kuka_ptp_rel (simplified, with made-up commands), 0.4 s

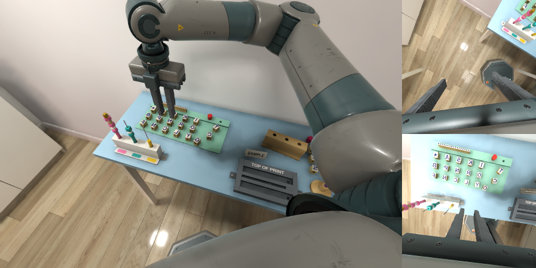R joints 93 25 -81 113 -84 98 -54, 518 -53 258, 1 1 -100, -60 -80 -1, 27. L joints 116 77 -85 117 -69 114 -135, 424 457 389, 0 0 -100, 0 -100 0, 128. Torso joints 834. Base. Camera 126 -24 643, 56 -21 -80, -35 -94 0

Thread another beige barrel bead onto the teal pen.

R: PTP_REL {A1 0.39, A2 15.91, A3 1.14, A4 13.52, A5 3.03, A6 -0.16, A7 1.89}
L: PTP_REL {A1 0.01, A2 -0.04, A3 0.00, A4 -0.08, A5 0.00, A6 0.03, A7 -0.04}
